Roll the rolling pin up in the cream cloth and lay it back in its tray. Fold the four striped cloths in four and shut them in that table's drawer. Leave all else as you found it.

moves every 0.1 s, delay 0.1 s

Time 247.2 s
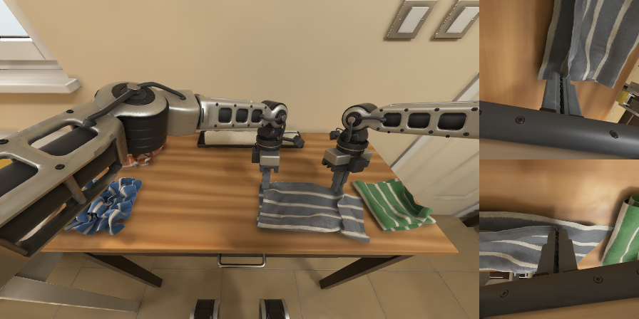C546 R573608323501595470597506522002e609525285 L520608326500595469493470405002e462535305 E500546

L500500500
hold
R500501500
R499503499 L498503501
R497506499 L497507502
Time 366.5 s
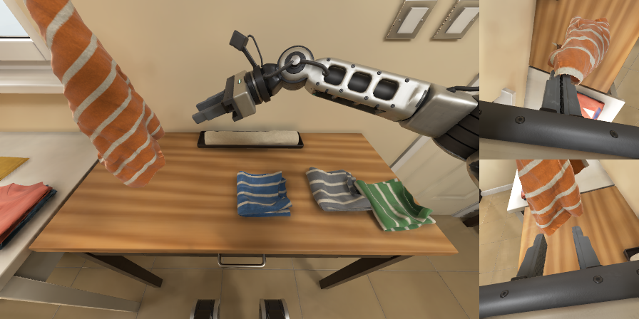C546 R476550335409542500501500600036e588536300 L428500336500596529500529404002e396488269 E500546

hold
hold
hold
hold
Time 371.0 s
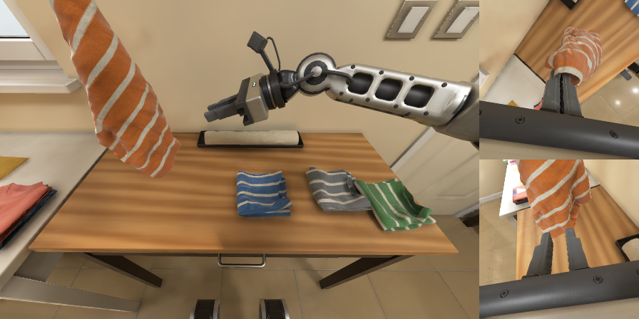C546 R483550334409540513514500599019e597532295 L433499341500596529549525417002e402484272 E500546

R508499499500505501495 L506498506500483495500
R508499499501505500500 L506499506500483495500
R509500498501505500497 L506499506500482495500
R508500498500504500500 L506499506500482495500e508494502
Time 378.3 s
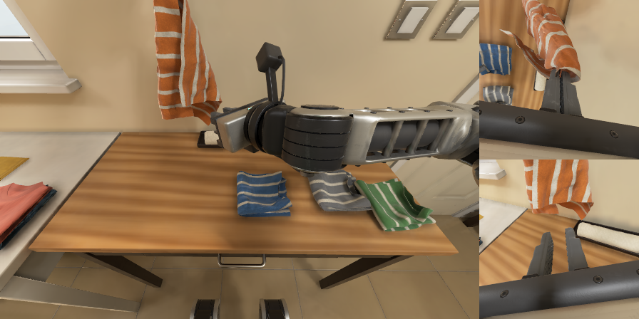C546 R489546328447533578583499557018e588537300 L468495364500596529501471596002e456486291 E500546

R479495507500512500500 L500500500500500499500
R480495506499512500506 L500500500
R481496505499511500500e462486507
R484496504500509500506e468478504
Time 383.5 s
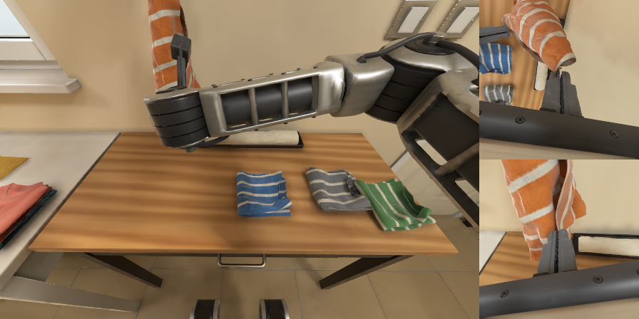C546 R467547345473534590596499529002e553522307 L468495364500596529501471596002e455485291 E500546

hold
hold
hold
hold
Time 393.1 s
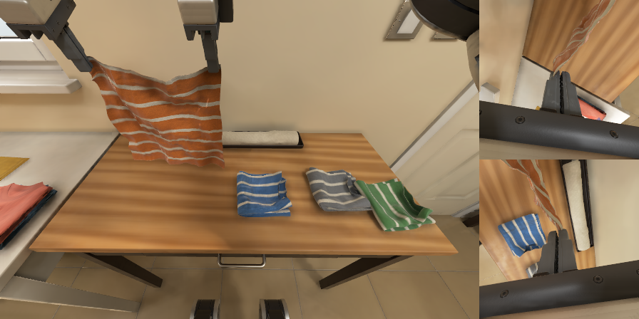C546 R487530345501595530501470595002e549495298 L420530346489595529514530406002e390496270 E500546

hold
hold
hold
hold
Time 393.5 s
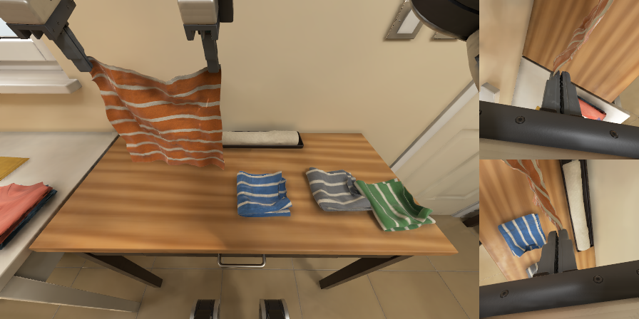C546 R487530345501595530501470595002e549495298 L420530346489595529514530406002e390496270 E500546

hold
hold
R501500503 L499502502499502500500
R502501506 L498503505499504501500
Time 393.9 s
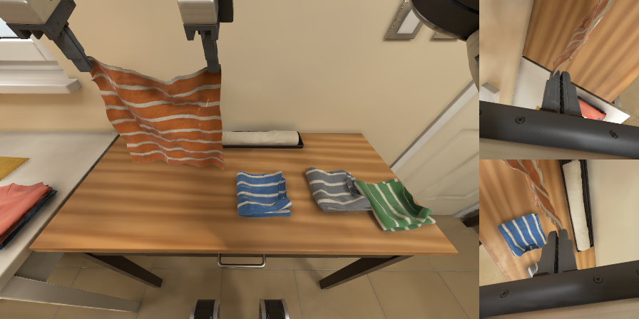C546 R487530346501595530501470595002e549496298 L420531346489595529513530405002e390496271 E500546

R502502508499500500500 L497505508499505501500
R502503509498500500500 L496506508498507501500
R502504509 L496507508498507501500
R503504509498500500500 L497507508498507501500
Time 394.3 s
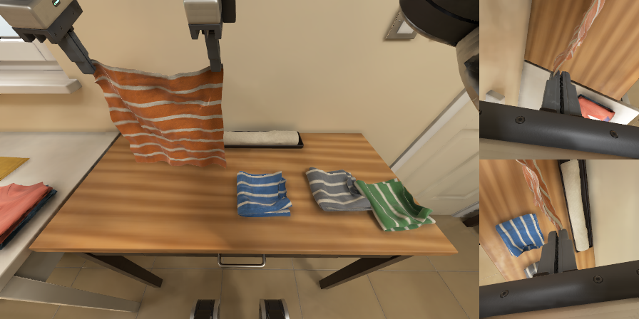C546 R488531349501596528501472596002e548497299 L419533349490596527505528404002e391497272 E500546

R503504507498500500500 L497508506497505501500
R501505504498500500500 L498509504497503501500
R500508499498500500500 L499512499497502501500
R500513494497500500500 L500515494497501500500
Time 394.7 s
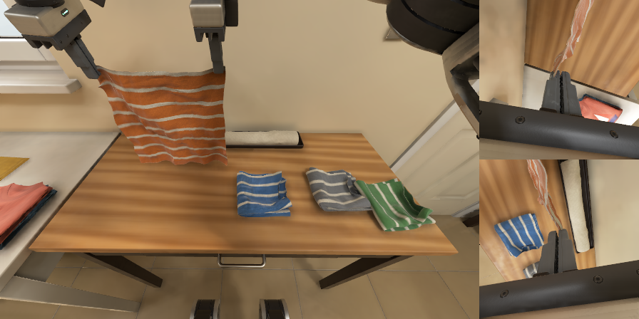C546 R488534352501597525501475597002e546498299 L418537352490597524498524403002e392498275 E500546

R501518490496500500500 L500519490496500500500
R501522487495500500500 L500522486496499500500
R500524484495500500500 L500523484495499500500e493505494
R500525482495500500500 L500523482495499500500e493505493
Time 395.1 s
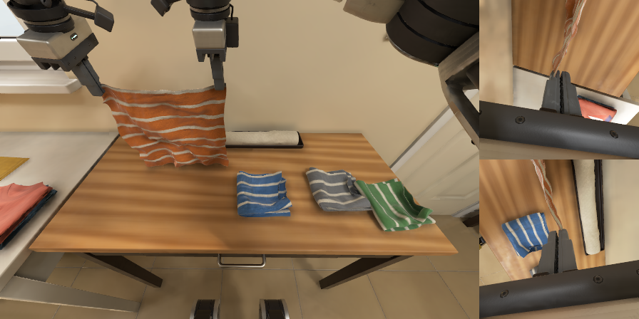C546 R489542347501598519501481598002e549501301 L418545346490598518498518402002e390501274 E500546

R501525479495500500500 L500524479494500500500e491508492
R500525476494500500500 L500525476494500500500e490509491
R500525473494500500500 L500525472494499500500
R500526469493500500500 L500526468494499500500
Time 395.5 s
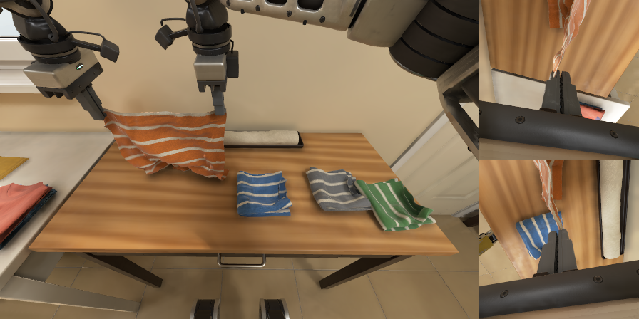C546 R489553337501599511501489599002e554506303 L418556337490599510499510401002e386504270 E500546

R500526466493500500500 L500526465493499500500
R500526464493500500500 L500526464493499500500
R500525464493500500500 L500524464493499500500
R500524464492500500500e505509502 L500523464492500499500
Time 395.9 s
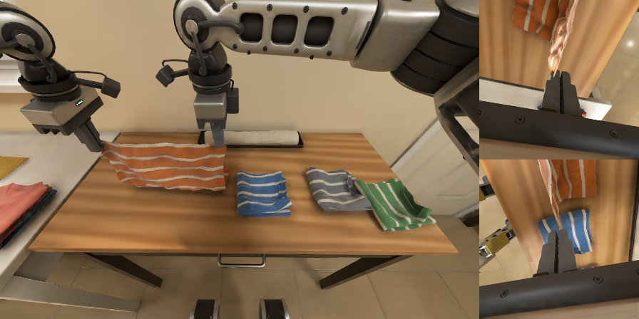C546 R489565322501600501501499600002e558511305 L418568321490599500500500400002e380510264 E500546

R500523463491500500500 L500523463491500499500
R500522462490500500500 L500522462490499500500e493510489
R500522460489500500500 L500521460489499500500e494512490
R500522458488500500500 L500521458488499500500e492516487
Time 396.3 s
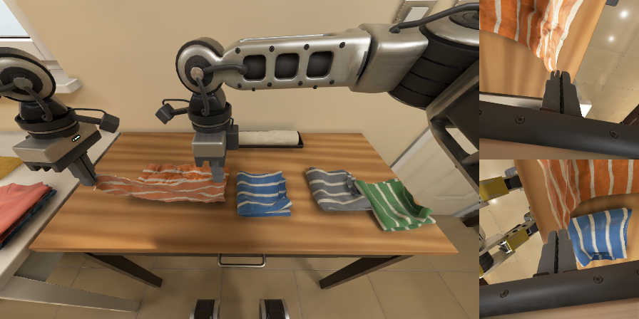C546 R489576303501599485501515599002e560518306 L418579302490598484501484401002e375517257 E500546

R500520459488500500500 L500520459488499500500
R500517463489500500500 L500517463489498500500
R500514470491500500500 L500513470491499500500
R500511477493500500500 L500511478493499500500
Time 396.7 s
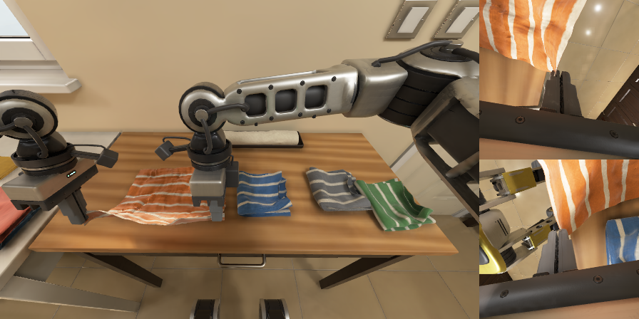C546 R489583288501596471501529596002e560524307 L418586287491595470503470405002e373522253 E500546

R500506488 L500506488496500500500
hold
hold
R500500501499500500500
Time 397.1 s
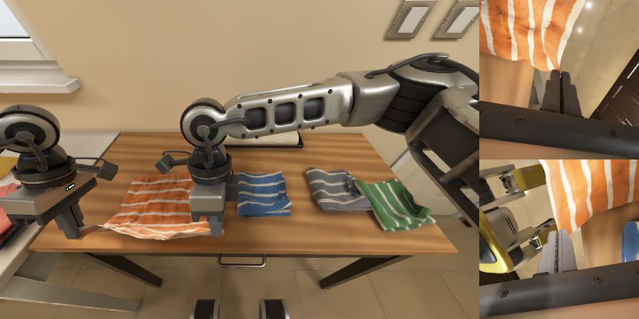C546 R489586283501594467501533594002e560527307 L418588283491593465503465406002e373524251 E500546

hold
L500500500
hold
R500499502 L500500502
R499499513501500500500 L499500512
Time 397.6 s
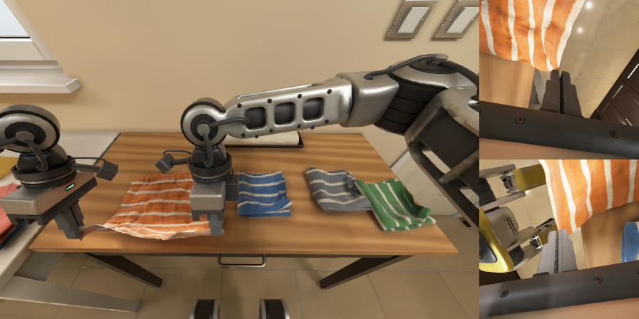C546 R489586283501594466501534594002e560527307 L418588283491593465503465406002e373524251 E500546

R498499527502500500500 L499500523
R498498539502500500500 L498499533
R498498545502500500500 L498499539
R497499546503500500500 L498499540
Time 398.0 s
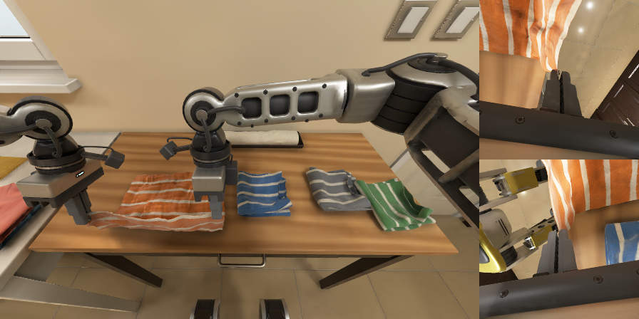C546 R488585294501595468501532595002e559527307 L417588292491593465503465406002e375521259 E500546

R497500544503500500500 L497501538
R497503540504500500500 L497504536
R498508536504500500500 L497507534
R498514533504500500500 L497512531
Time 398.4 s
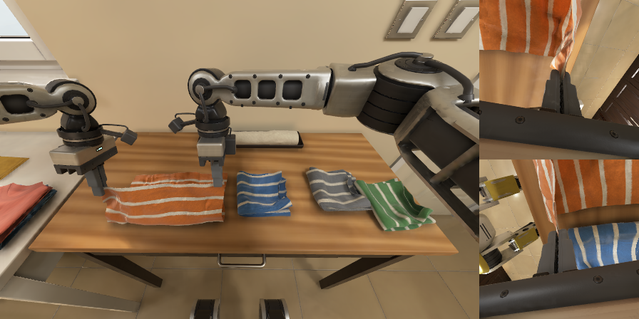C546 R487585313501596472501528596002e555527307 L416588309491593465503465406002e382519271 E500546

R498518531505500500500 L498516529e516501522
R497521528505500500500 L498519527
R498521525505500500500 L498519524
R499523522505500500500 L498520521501500500500
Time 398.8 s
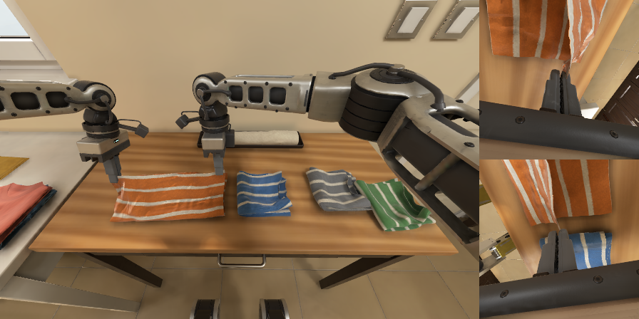C546 R486593327501597478501522597002e549531307 L415595322491593465503465406002e389520281 E500546

R499525520505500500500 L499521519502500500500
R499526518505500500500 L499522517503500500500
R500526516504500500500 L499522515503500500500
R500523513503500500500 L499519512503500500500
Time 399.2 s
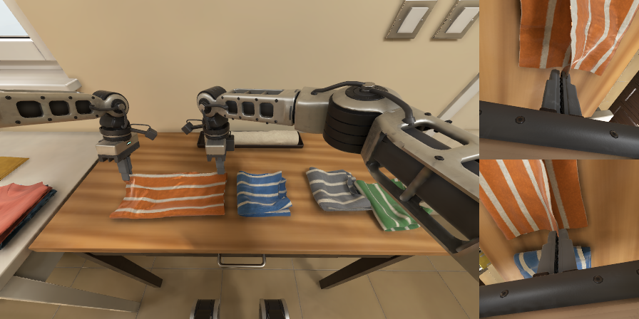C546 R485604336502599485501515599002e544536306 L415604331491594467503467406002e394525287 E500546

R500517510503500501500 L500515510
R500509506 L500508505
R500503502501500500500
L500500500
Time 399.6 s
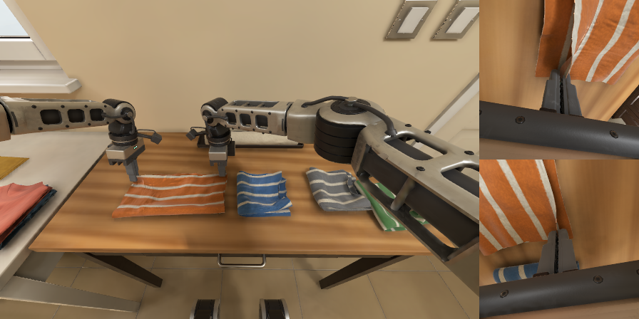C546 R485611341501599488501512599002e541540305 L415611335491595469503470405002e397529290 E500546

hold
hold
hold
R500500500500500500511 L500500500500500500511
R500500500500500500524 L500501501500500500524
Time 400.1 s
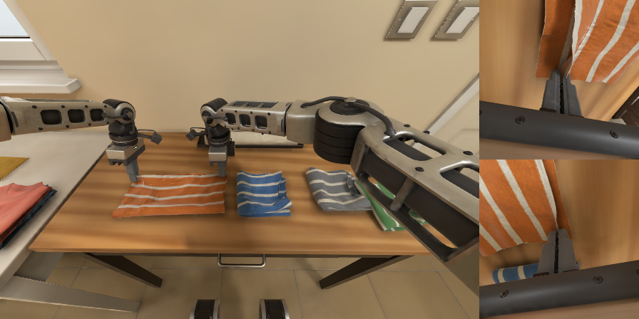C546 R485611341501599489501511599002e541540305 L414611335491595470503470405002e397529290 E500546

R500501501 L500501502
R500500501 L500501504
R500495503501500500500 L500499507501500500500
R500489505503500500500 L500496511502500500500
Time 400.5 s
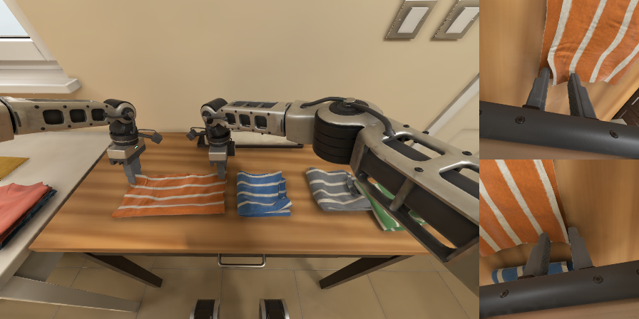C546 R486611341501599489501511599026e541540305 L414611336491595470503470405026e398529291 E500546

R501483506505500500500 L500493513504500500500
R502479506505500500505 L500491511504500501503
R508476502505500500500 L502486506505498500500
R515473498505500500500 L505480502507496500503
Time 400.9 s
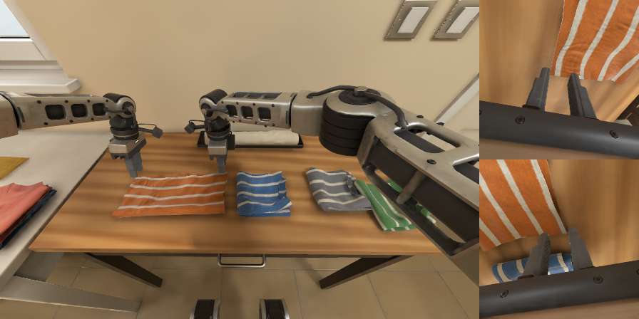C546 R486603344501600496501504600031e546534307 L415608341491596475503475403029e398527291 E500546

R525471495504500500500 L508474500508493500500
R531472493504500500504 L511472499508490499503
R533476492504500500500 L513477498507489499500
R532481491503500500500e537481495 L514484497506488500500e495487492
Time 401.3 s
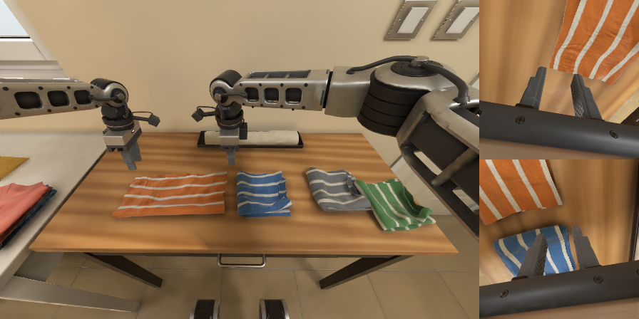C546 R496592342501600502501498600035e559527307 L418598341493599484513485402035e394522287 E500546

R530488491503500499500 L514492497504488500500
R528493491503500499503 L515497496503488499504
R526495491503500500500 L516500495502487499500
R527495490503500500500 L518500495502486500500
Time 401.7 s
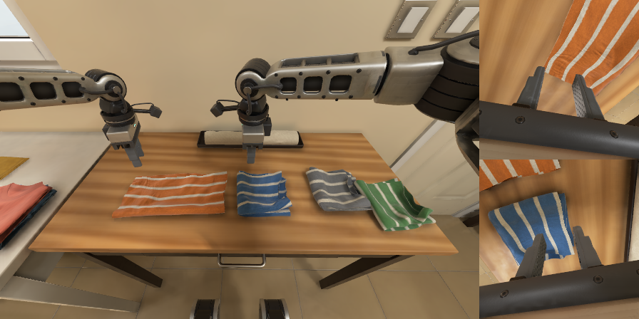C546 R509586338501600508501492600038e574520304 L424594340496599491531492405039e392518285 E500546

R527495489503500500500 L521500494501485500500
R527496489503500500500 L522500493501484500504
R528496488503500499500 L523500493502483500500
R528496488503500499504 L524500493502483500500
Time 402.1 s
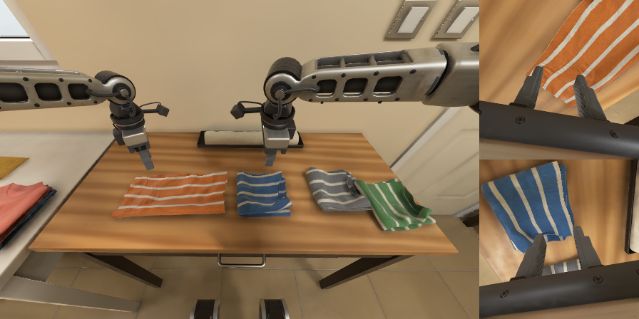C546 R523584332501599514501486599038e590518298 L434594337498600493554495416043e394517286 E500546

R527496488503500500500 L525500493501482500500
R527497488503500500500 L525500492501482500505
R527497488503500500500 L525500492501482500500
R526497488503500500500 L525500492501482500500e512492508
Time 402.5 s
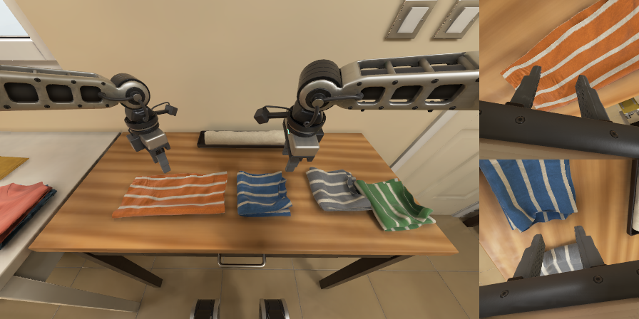C546 R534582328501598518501482598042e600518292 L444594334500600495573497431048e396516288 E500546

R525497488502500500500 L526500492501482500500e513491508
R525498488502500499503 L525500492501482501504e512495508
R524498488502500499500 L524500492501483501500e512497508
R522498489503500500503 L524499493501484500500e513496508
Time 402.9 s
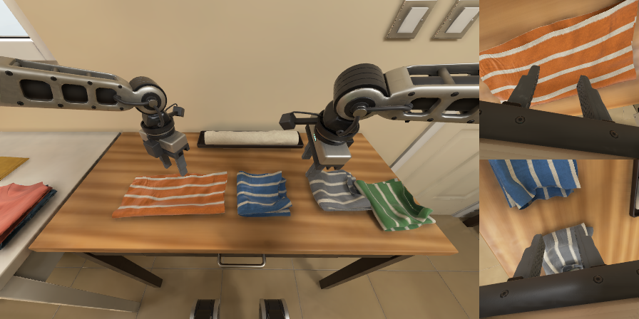C546 R545581322501597522501477597043e610518282 L455594330500600496589498454052e401513291 E500546

R521498489503500500500 L523499493501484500500
R520498490 L521500493501485500504
R519498491501500500500 L519500494500486500500
R517498492502500500503 L518500495500487500500
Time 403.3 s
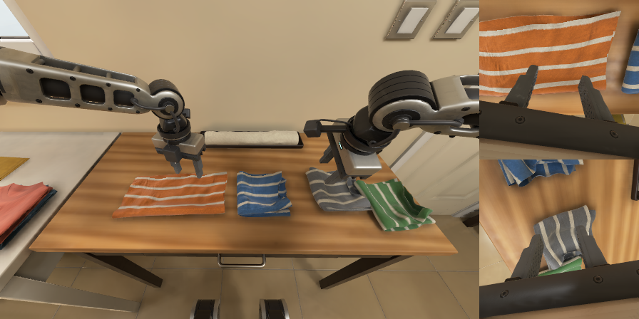C546 R555580317501596526500474596046e619520272 L465594327500600498597499476056e407512294 E500546

R515499492502500500500 L517500495501489500500
R513499493 L514500495501491500504
R511499494501500500500 L511500496501492500500
R509499496 L509500497500493500500
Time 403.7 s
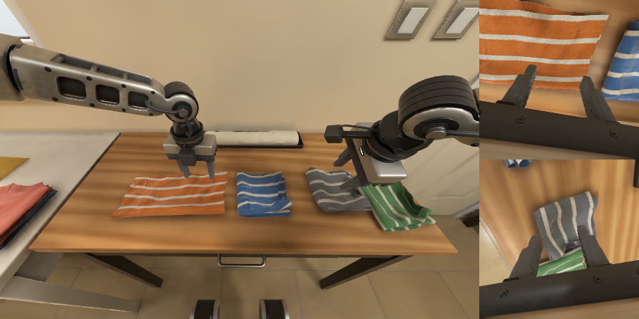C546 R561580314501596529500471596049e624523263 L473594325500600499600500494060e412511297 E500546

R505499498 L505500499
L501500500500499500500
L500500500
hold
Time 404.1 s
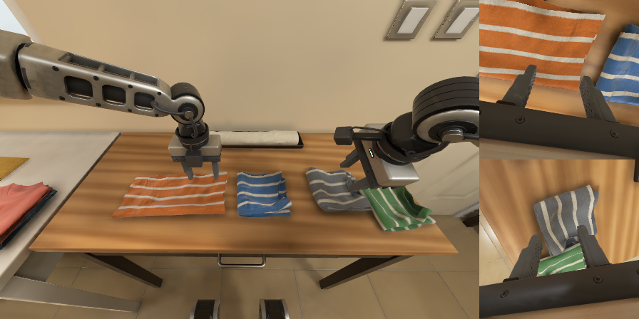C546 R564579313501596529500471596049e625524259 L475594324500600499600500500060e414510298 E500546

L501501500
L505508501
L510515502
L512520503
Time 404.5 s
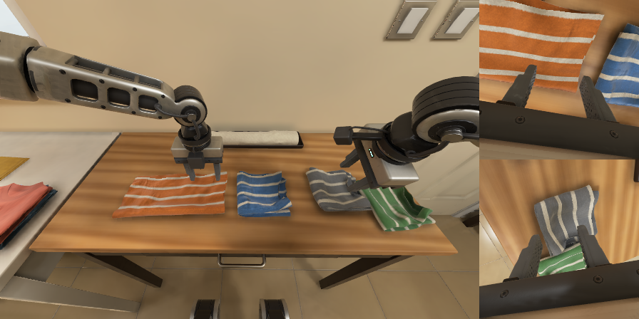C546 R564579313501596529500471596049e625523259 L478597324500600499600500500060e417512299 E500546

L511522503
L507522501
L504521500
L503520500e508508504
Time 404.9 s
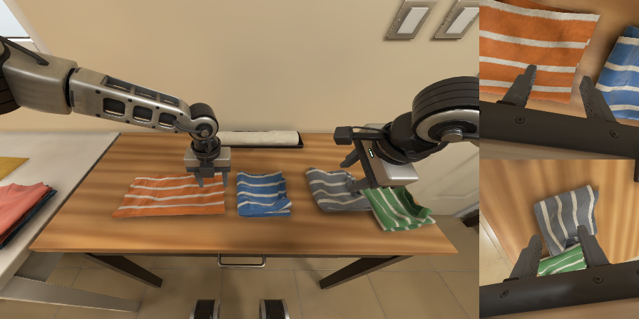C546 R564579313501596529500471596049e625523259 L481606325500600499600500500060e421517302 E500546

L503520500
L502517500
L501512499
L500506500
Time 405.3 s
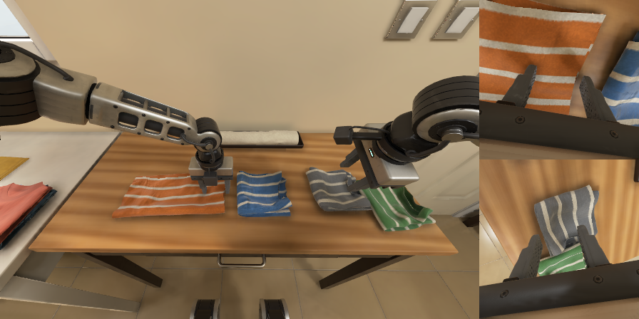C546 R564579313501596529500471596049e625523259 L482613325500600499600500500060e424521304 E500546

L500502500
hold
hold
L500501500
hold
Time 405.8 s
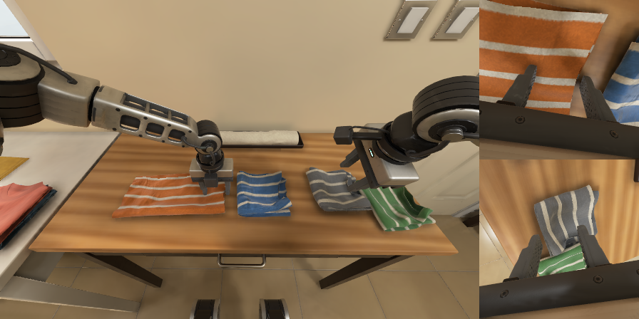C546 R564579313501596529500471596049e625523259 L482614325500600499600500500060e424522304 E500546

L500502500
hold
L499502500500500500491
L497502500
L496502500500500500484
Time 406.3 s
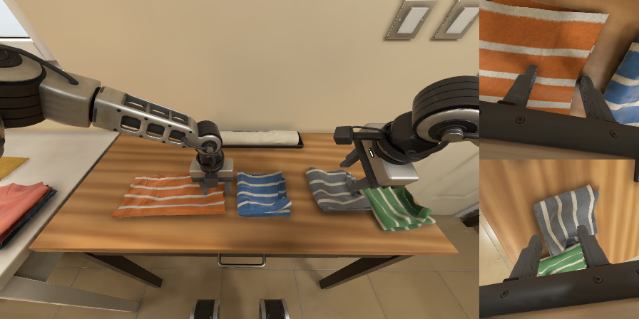C546 R564579313501596529500471596049e625523259 L482615325500600500600500500051e424522304 E500546

L496502500
L496502500500500500492
R500500500 L495503500
L495503499500500500490
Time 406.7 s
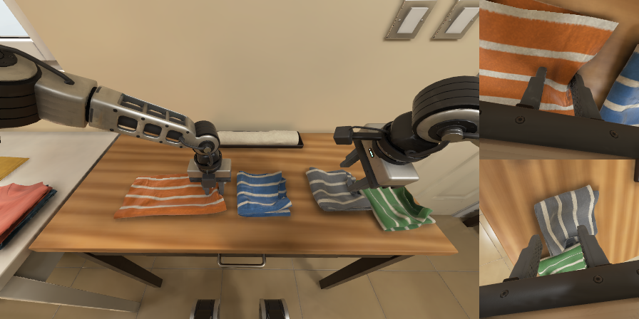C546 R564579313501596529500471596049e625523259 L480615325500600500600500500034e423522304 E500546

L495503499
L496503499499500499493
L495504500
L495504500500500500492
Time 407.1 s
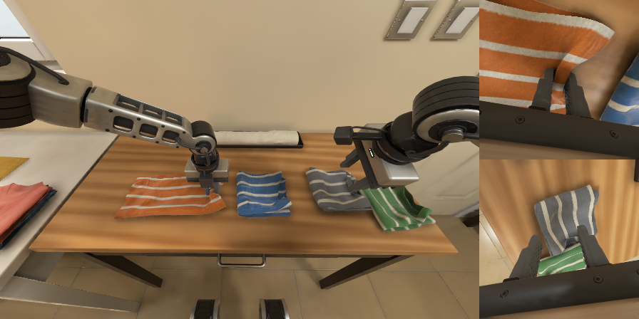C546 R564579313501596529500471596049e625523259 L479615325500600500600500500017e421521303 E500546

L494504499
L494504499499500500493
L494504499499500500493
L495504500500500500494
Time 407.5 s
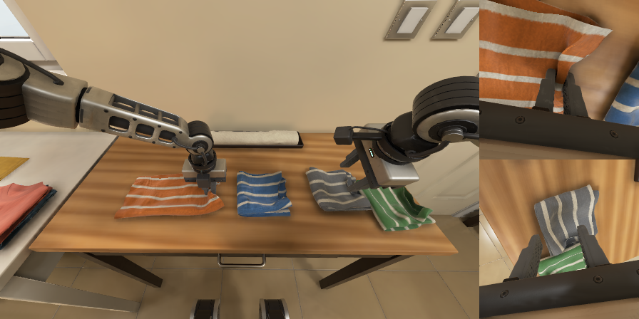C546 R564579313501596529500471596049e625523259 L477615325500600500600500500012e420521303 E500546

L497504500500500500494
L498504499499500500494
hold
hold
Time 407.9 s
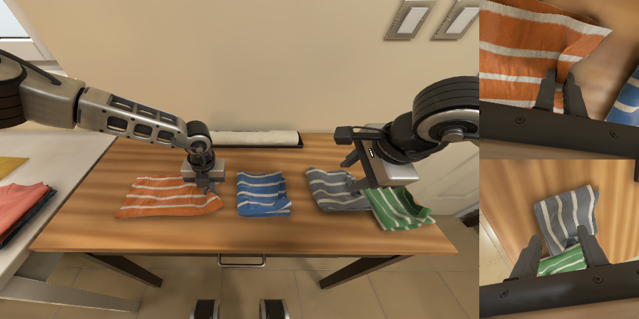C546 R564579313501596529500471596049e625523259 L476615325501600500600499500012e419521302 E500546

hold
L496499499
L495493499500499499500
L495486500500499497500
L495482500500500497500
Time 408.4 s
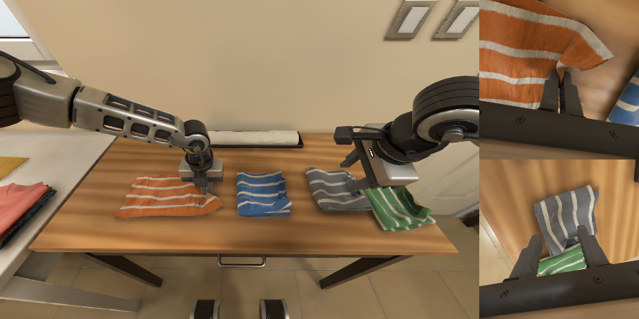C546 R564579313501596529500471596049e625523259 L475613325502600500600498500005e416520301 E500546

L494481500500500497500
L492480500500500496500
L491481500500500496500
L490481500500500496500
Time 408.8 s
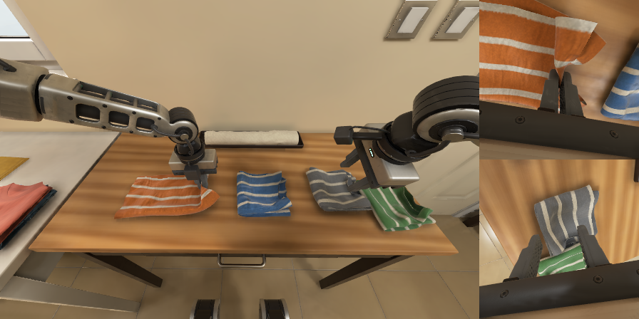C546 R564579313501596529500471596049e625523259 L472604325507600500600493500005e409516296 E500546

L485482499500500494500
L479483500500500493500
L474483500500500492500
L472484499499500491500
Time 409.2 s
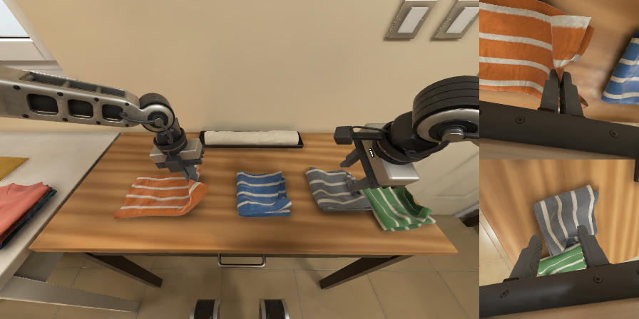C546 R564579313501596529500471596049e625523259 L466597325515599500599485500005e400515290 E500546

L474486499499500492500
L479490499500500494500
L489495500500500497500
L497499500500500499500
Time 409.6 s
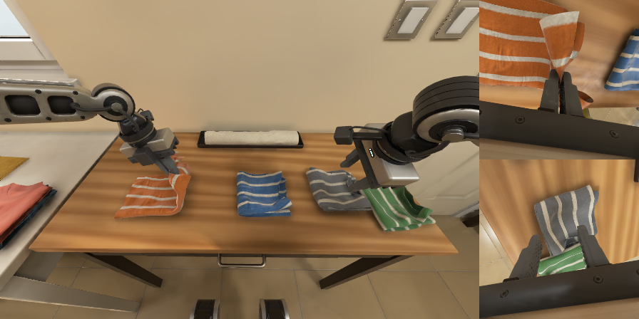C546 R564579313501596529500471596049e625523259 L455591324527596500596473500005e388517279 E500546

L500500500
hold
hold
hold
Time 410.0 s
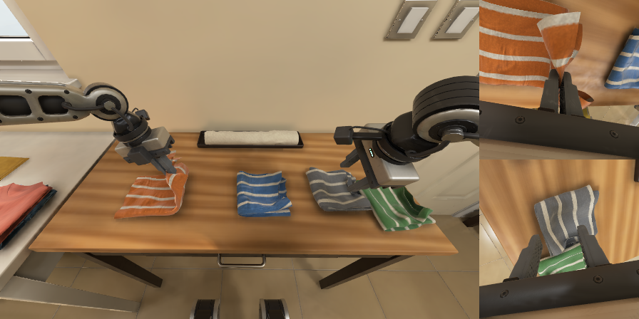C546 R564579313501596529500471596049e625523259 L454590324528596500596472500005e387518278 E500546

hold
hold
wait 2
L488503500500500497500
L475505499500500493500e483507478
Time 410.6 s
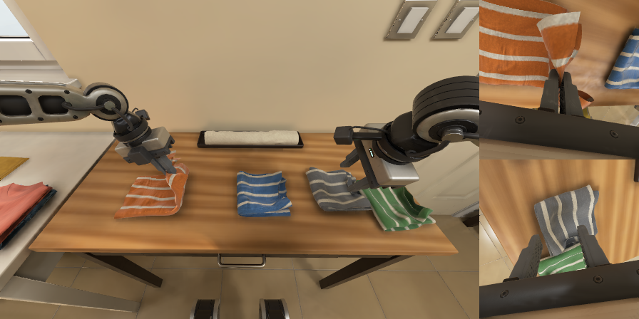C546 R564579313501596529500471596049e625523259 L453591324528596500596472500005e387518278 E500546

L465507498500500490500
L462508499500500489500
L463510499500500490500
L467511499500500491500
